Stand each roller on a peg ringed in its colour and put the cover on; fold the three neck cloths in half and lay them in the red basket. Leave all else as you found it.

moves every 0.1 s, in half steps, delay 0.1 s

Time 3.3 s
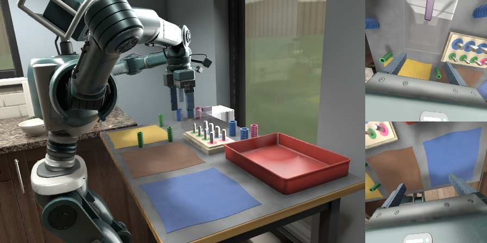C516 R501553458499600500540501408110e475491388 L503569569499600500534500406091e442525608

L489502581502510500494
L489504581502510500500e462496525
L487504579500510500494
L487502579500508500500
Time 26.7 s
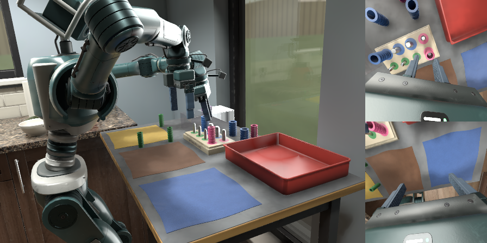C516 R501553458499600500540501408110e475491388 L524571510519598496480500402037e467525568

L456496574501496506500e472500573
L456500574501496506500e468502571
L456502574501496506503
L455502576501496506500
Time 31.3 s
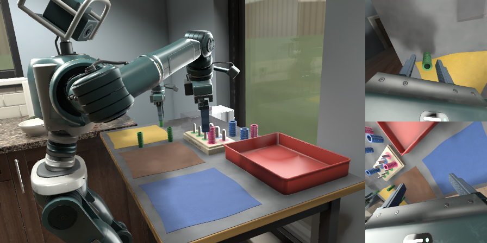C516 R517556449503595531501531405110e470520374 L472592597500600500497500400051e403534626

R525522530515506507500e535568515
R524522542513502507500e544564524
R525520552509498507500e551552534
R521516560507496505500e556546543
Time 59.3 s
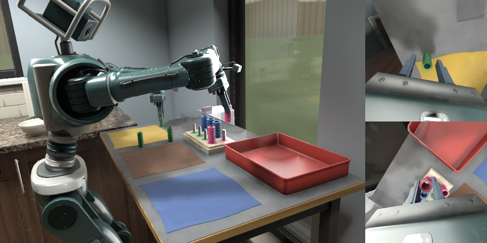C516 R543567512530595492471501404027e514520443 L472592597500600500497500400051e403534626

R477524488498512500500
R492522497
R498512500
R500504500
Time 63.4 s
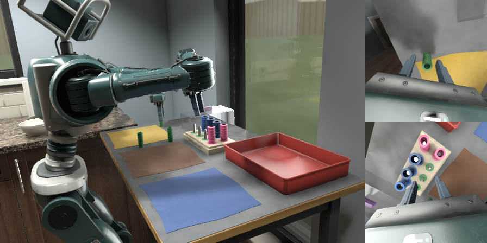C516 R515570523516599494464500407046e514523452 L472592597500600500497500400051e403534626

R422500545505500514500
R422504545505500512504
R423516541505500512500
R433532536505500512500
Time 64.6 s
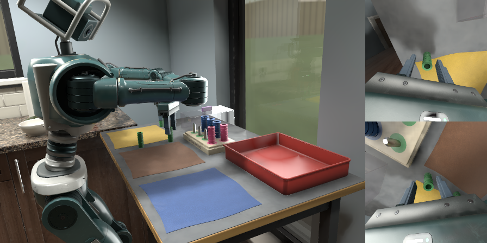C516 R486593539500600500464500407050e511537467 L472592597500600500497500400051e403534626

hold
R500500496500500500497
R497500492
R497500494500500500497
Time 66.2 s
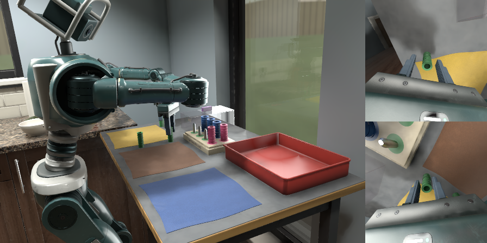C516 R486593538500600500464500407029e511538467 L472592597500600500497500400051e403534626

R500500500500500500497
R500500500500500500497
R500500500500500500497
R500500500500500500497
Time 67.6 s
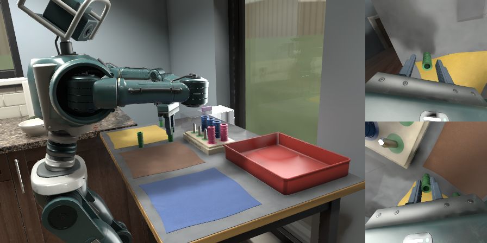C516 R486593538500600500464500407022e511538467 L472592597500600500497500400051e403534626

R498450500
R500434498
R502422498
R509422493
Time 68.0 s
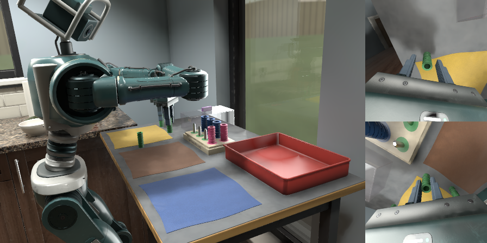C516 R486581537500600500464500407022e512532467 L472592597500600500497500400051e403534626

R526434482
R548452470
R561476463500500502500
R569492458
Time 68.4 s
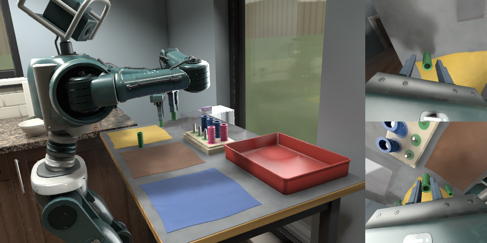C516 R494568533500600500464500407022e513525462 L472592597500600500497500400051e403534626

R571500458
R571500458
R570500456
R569502458
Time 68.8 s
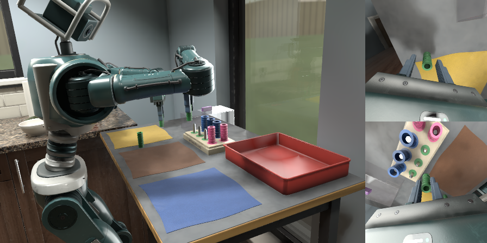C516 R509568523500600500464500407022e515526451 L472592597500600500497500400051e403534626

R559510463
R548518470
R529522483
R512520495
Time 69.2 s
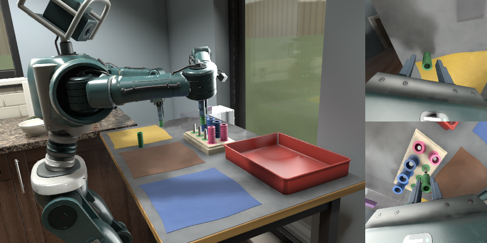C516 R521570516500600500464500407022e515527442 L472592597500600500497500400051e403534626

R502510500
hold
hold
R500504500
R500508502
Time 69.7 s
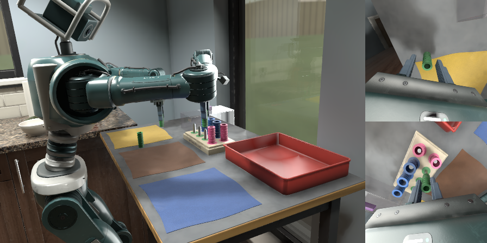C516 R522572516500600500464500407022e515529441 L472592597500600500497500400051e403534626

R498510502
R498508500
R500512500
R500518500
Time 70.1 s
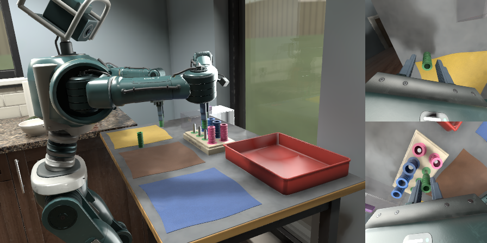C516 R521574516500600500464500407022e515529441 L472592597500600500497500400051e403534626

R500524500e502502498
R500526500
R500526500
R500526500
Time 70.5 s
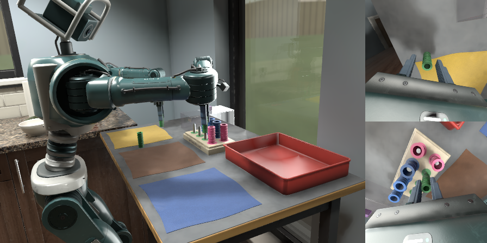C516 R521579516500600500464500407022e515531441 L472592597500600500497500400051e403534626

R500524500
R500520500
R502514500
R502508500
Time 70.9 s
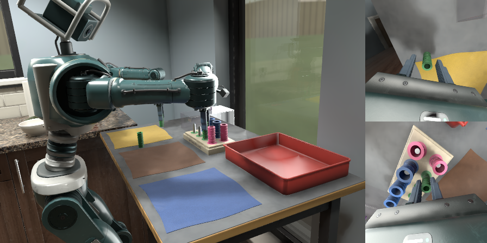C516 R521584516500600500464500407022e515533441 L472592597500600500497500400051e403534626

R500504500
hold
hold
R500500500500500500509
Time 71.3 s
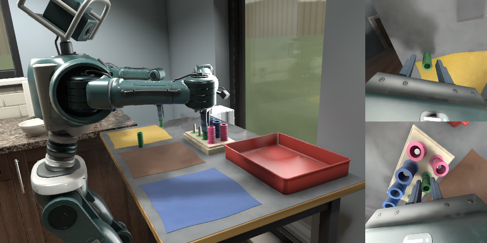C516 R522585516500600500464500407022e515534441 L472592597500600500497500400051e403534626

hold
hold
hold
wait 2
R500488500
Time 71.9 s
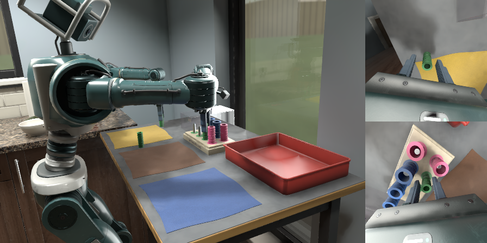C516 R522585516500600500464500407031e515534441 L472592597500600500497500400051e403534626

R500472500
R496450500
R486438501500502500503
R462448505500504500500
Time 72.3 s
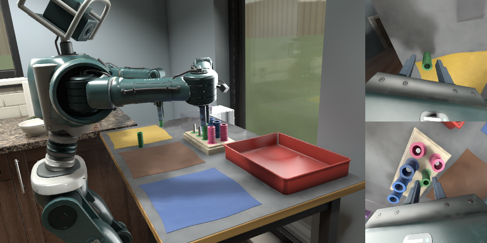C516 R521577516500600500464500407031e515531441 L472592597500600500497500400051e403534626

R437470510500508500504
R423488513500510500500
R419496513500512500503
R417500513498512500500
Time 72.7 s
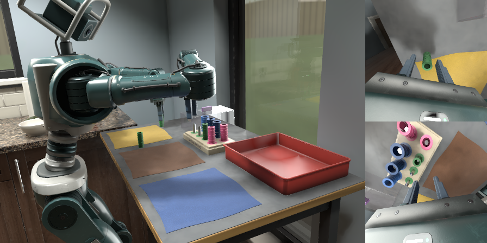C516 R507571518500600500458501409041e515527443 L472592597500600500497500400051e403534626

R417500513500512500503
R417502513500512500500
R417500513500512502504
R419500513500510502500
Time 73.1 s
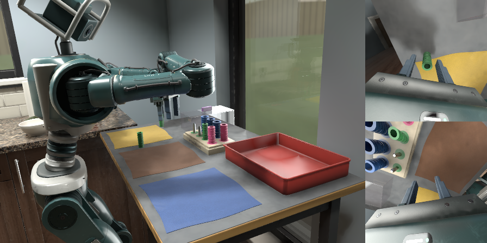C516 R488572521501600500450500414048e515527450 L472592597500600500497500400051e403534626

R419500513500510500503
R417500513500512500500
R417504513500512500503
R423514513500510502500
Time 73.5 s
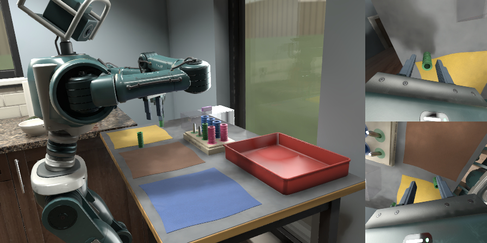C516 R470571524501600500442500418054e513526461 L472592597500600500497500400051e403534626

R431530512500510502500
R451552508500508500500
R470570505500504500500
R488572503
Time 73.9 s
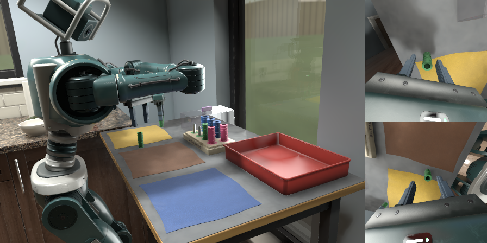C516 R457580526500600500437500422054e510528472 L472592597500600500497500400051e403534626

R498564500
R502544500
R502526500
R500512500
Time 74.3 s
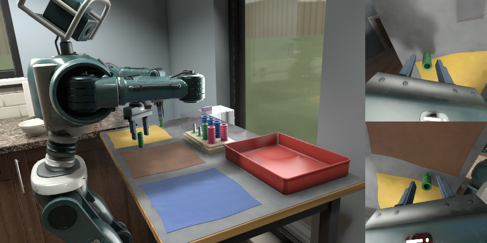C516 R456592526500600500437500422054e509535472 L472592597500600500497500400051e403534626

hold
hold
R500498500500500500497
R498496498
R498498498500500500497
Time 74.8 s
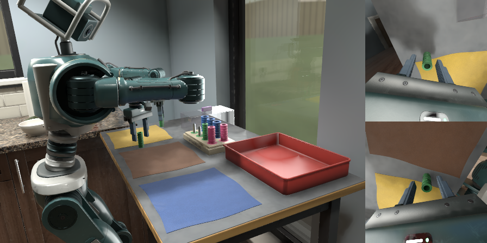C516 R456593526500600500437500422051e509536472 L472592597500600500497500400051e403534626

R500500500500500500497
hold
R500500500500500500497
hold
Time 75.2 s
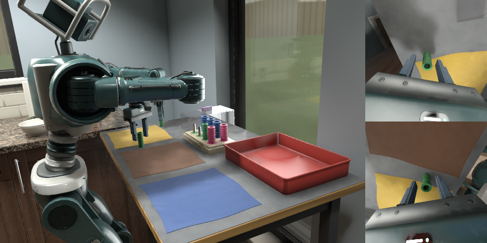C516 R456593526500600500437500422045e509536472 L472592597500600500497500400051e403534626

R500500500500500500497
hold
R500500500500500500497
hold
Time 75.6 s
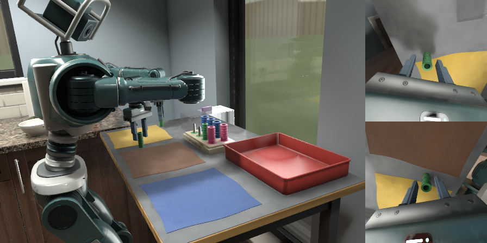C516 R456593526500600500437500422039e509536472 L472592597500600500497500400051e403534626

R500500500500500500497
hold
R500500500500500500497
hold
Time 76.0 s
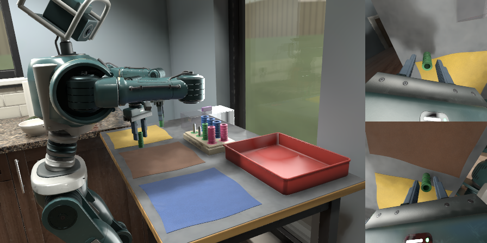C516 R456593526500600500437500422033e509536472 L472592597500600500497500400051e403534626

R500500500500500500497
hold
R500500500500500500497
hold
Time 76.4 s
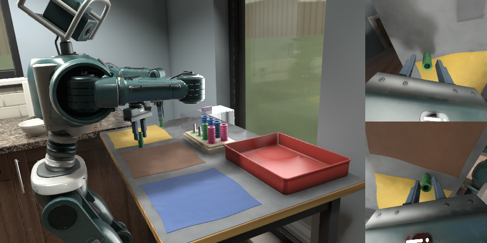C516 R456593526500600500437500422027e509536472 L472592597500600500497500400051e403534626

R500500500500500500497
hold
R500500500500500500497
hold
R500500500500500500497
hold
R500500500500500500497
R500500500500500500497
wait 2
R500488500500500500497
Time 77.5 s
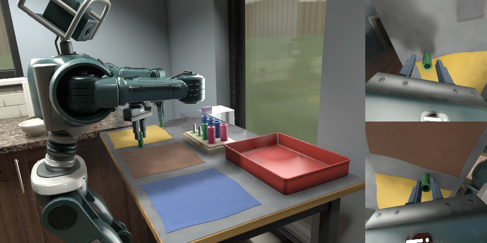C516 R456593526500600500437500422022e509536472 L472592597500600500497500400051e403534626

R500472500
R500452500
R500434500
R504424500
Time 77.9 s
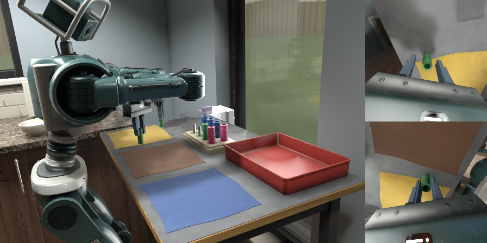C516 R456587526500600500437500422022e510533473 L472592597500600500497500400051e403534626

R512424499500498500500
R534438501500494500500
R558456501500492500500
R572478502500490500500
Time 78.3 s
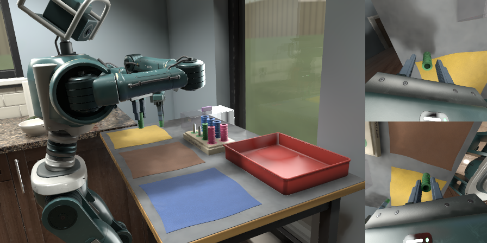C516 R460571526500600500439500421022e510525470 L472592597500600500497500400051e403534626

R578494501500488500500
R583500503498488500500
R583500503498488500500
R580500501500488500500
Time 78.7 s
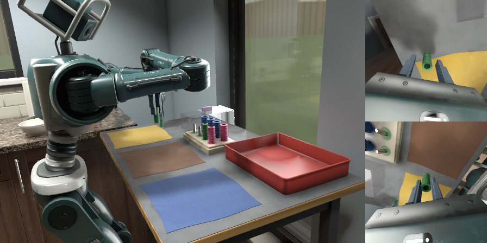C516 R477568526500600500446500416022e513525461 L472592596500600500497500400051e403534626

R582500501502488500500
R583500503500488500500
R581500503500488498500
R580502501500488498500
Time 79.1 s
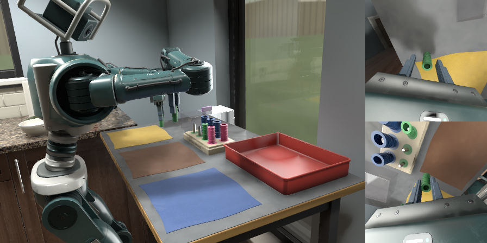C516 R495568527499600500454500411022e514526455 L472592596500600500497500400051e403534626

R578502501500488500500
R570506502500488500500
R556512503500490498500
R534518501
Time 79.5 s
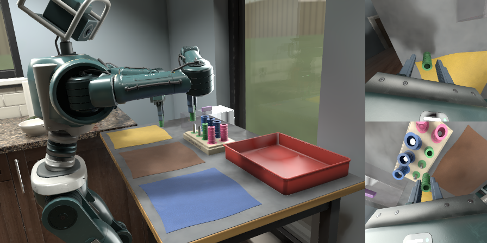C516 R512569527499600500462500408022e514527453 L472592597500600500497500400051e403534626

R514518501
R504510500
hold
hold
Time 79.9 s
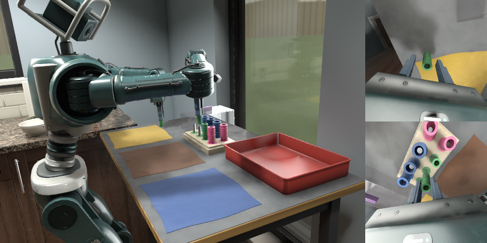C516 R517572527500600500464500407022e514528453 L472592597500600500497500400051e403534626

hold
R498504500
R496508500
R498508500
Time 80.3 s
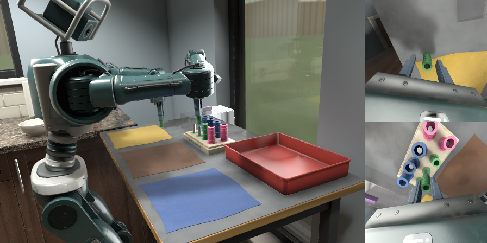C516 R516573527500600500464500407022e514528453 L472592597500600500497500400051e403534626

R500508500
R500514500
R500518500
R500522500
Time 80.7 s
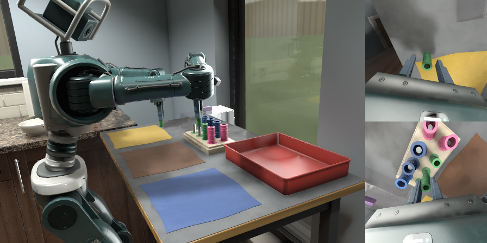C516 R516575527500600500464500407022e514529453 L472592597500600500497500400051e403534626

R500526500
R500528500
R500526500
R500524500
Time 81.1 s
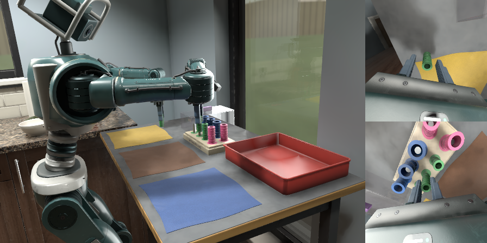C516 R516581527500600500464500407022e514532452 L472592597500600500497500400051e403534626

R500520500
R500514500
R500508500
hold
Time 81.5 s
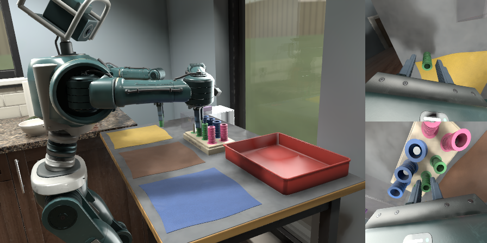C516 R516585527500600500464500407022e514534452 L472592597500600500497500400051e403534626

hold
hold
R500500500500500500509
hold
hold
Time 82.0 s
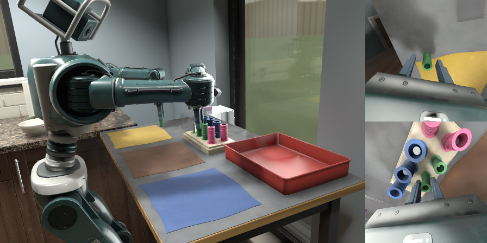C516 R516585527500600500464500407029e514534452 L472592597500600500497500400051e403534626

hold
hold
hold
hold
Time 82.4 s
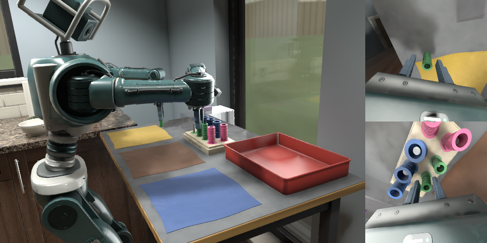C516 R516585527500600500464500407031e514534452 L472592597500600500497500400051e403534626

hold
hold
R500488502
R498472500
R496450496500502500500
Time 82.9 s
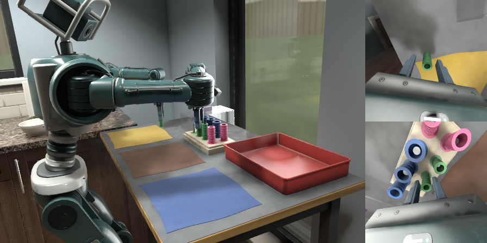C516 R516584527500600500464500407031e514534452 L472592597500600500497500400051e403534626

R491438491500506500500
R474450478500514500500
R457474466500524500504
R450492458500528500500
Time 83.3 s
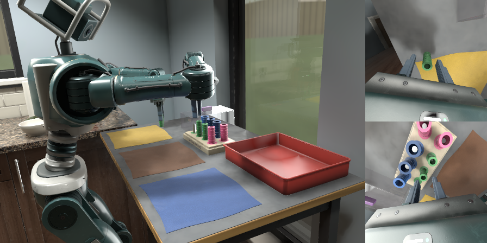C516 R513573525500600500459500409031e515529451 L472592597500600500497500400051e403534626

R450498458500530500500e501494464
R450502458500530502500
R452502458500528502503
R450502458500528500500
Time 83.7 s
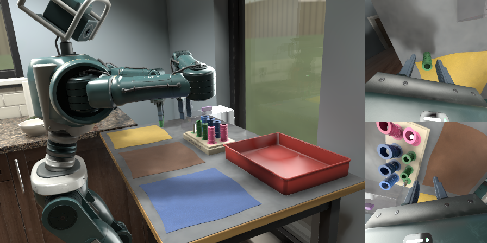C516 R502572516500600500440501420035e515528442 L472593597500600500497500400051e403534626

R450502458498530500500
R450502458498530500500
R450502458500530500504
R450502458500530502500
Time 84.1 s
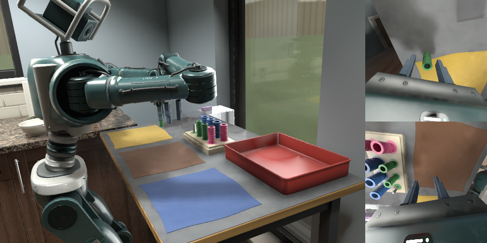C516 R491572506501600500424500436038e514528436 L472592597500600500497500400051e403534626

R450502458500528502500
R454502462500526500500
R463500467500522500500
R474500478500516500500
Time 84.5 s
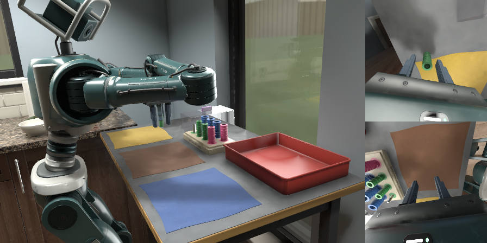C516 R480573497500600500412500453042e514528431 L472592597500600500497500400051e403534626

R483502487500510500500
hold
R498500498
hold
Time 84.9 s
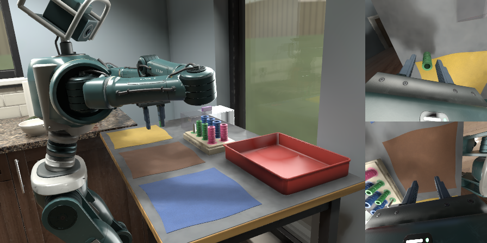C516 R476573494501600501408501461042e513528429 L472592597500600500497500400051e403534626

hold
L500500498500500500497
L500500496
L500500496500500500497
L500500498500500500497
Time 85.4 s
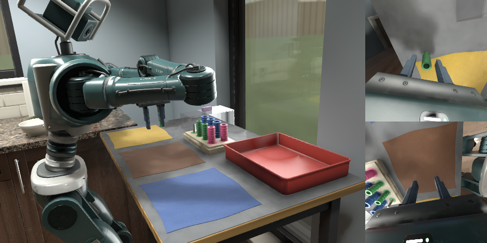C516 R476573494500600500408501461042e513528429 L472592596500600500497500400048e404534626

L500500500
L500500500500500500497
hold
L500500500500500500497
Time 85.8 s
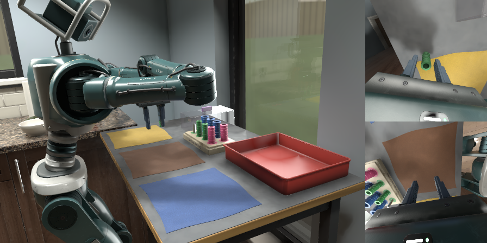C516 R476573494500600500408501461042e513528429 L472592596500600500497500400042e404534626

hold
L500500500500500500497
hold
L500500500500500500497
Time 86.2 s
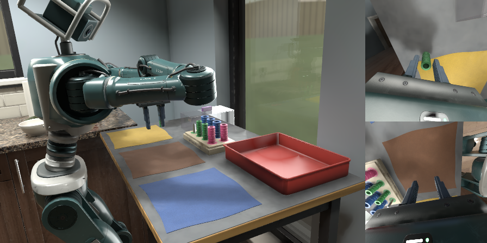C516 R476573494500600500408501461042e513528429 L472592596500600500497500400036e404534626

hold
L500500500500500500497
hold
L500500500500500500497
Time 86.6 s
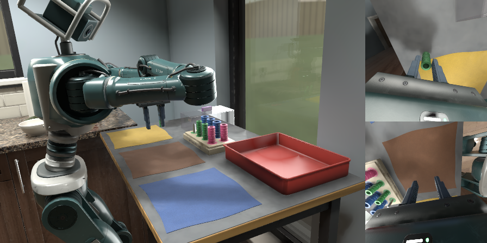C516 R476573494500600500408501461042e513528429 L472592596500600500497500400030e404534626

hold
L500500500500500500497
hold
L500500500500500500497
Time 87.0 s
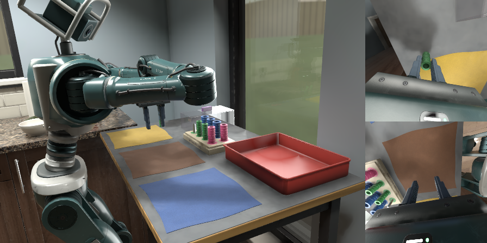C516 R476573494500600500408501461042e513528429 L472592596500600500497500400023e404534626

hold
L500500500500500500497
hold
L500500500500500500497
L500500500500500500497
L500500500500500500497
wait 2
L500488500500500500497
L500472500
L500450500
